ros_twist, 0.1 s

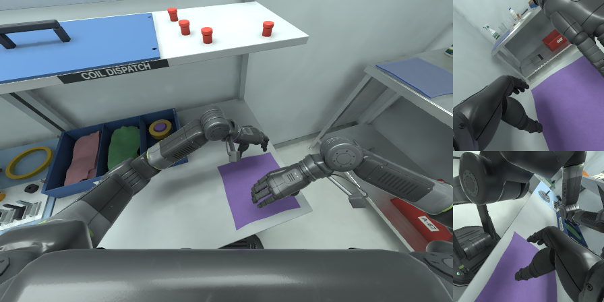R 216 -145 99, -4 12 -99, -32 94 13, 79, tips 15 2 127, 21 93 128, 4 100 125, -12 100 121, -28 100 105. L 389 -94 99, 4 -11 -99, -31 94 -12, 87, tips 15 2 125, 21 -99 126, 4 -99 125, -13 -100 121, -28 -100 105. Base. Head 0 54. Camera 82 -2 574, 55 0 -83, 0 -100 0

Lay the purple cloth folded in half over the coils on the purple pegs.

right_twist: {linear: {x: 0.002, y: 0.011, z: -0.100}, angular: {x: -0.16, y: -0.02, z: 0.00}}
right_gripper: {position: 0.037}
right_thumb: {thumb_x: 0.000, thumb_y: 0.050, thumb_z: -0.009}
right_index: {index_x: -0.001, index_y: -0.027, index_z: 0.000}
right_middle: {middle_x: 0.000, middle_y: -0.015, middle_z: -0.002}
right_ring: {ring_x: 0.000, ring_y: 0.000, ring_z: 0.000}
right_little: {little_x: 0.000, little_y: 0.000, little_z: 0.000}
left_twist: {linear: {x: 0.001, y: 0.013, z: -0.098}, angular: {x: 0.15, y: 0.04, z: 0.00}}
left_gripper: {position: 0.089}
left_thumb: {thumb_x: 0.000, thumb_y: 0.000, thumb_z: 0.000}
left_index: {index_x: 0.000, index_y: 0.000, index_z: 0.000}
left_middle: {middle_x: 0.000, middle_y: 0.000, middle_z: 0.000}
left_ring: {ring_x: 0.000, ring_y: 0.000, ring_z: 0.000}
left_little: {little_x: 0.000, little_y: 0.000, little_z: 0.000}
cmd_vel: {linear: {x: 0.000, y: 0.000}, angular: {z: 0.00}}
head: {pan: 0.00, tilt: 0.00}
